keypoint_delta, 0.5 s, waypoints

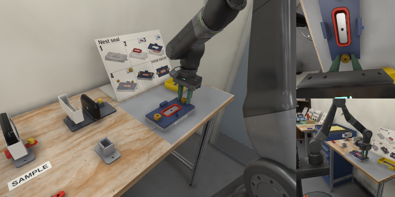R 168 392 625, 1 100 0, -68 0 73, 34. Base. Camera 440, 1 53 85, 100 -2 0

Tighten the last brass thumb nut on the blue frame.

R501501500514500527482499472 B500500500
